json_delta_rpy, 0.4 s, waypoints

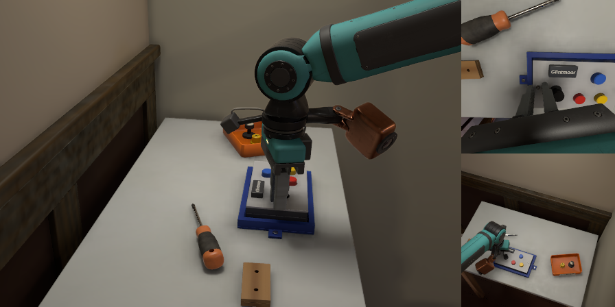R 697 36 52, 0 0 -100, 51 -86 0, 17. Camera 498 747 470, 34 -84 -42, -92 -39 3

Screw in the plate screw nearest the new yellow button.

{"arm": {"position": {"x": 0.3, "y": -0.4, "z": 2.7}, "rotation": {"roll": 0.1, "pitch": 0.1, "yaw": 45.2}}}
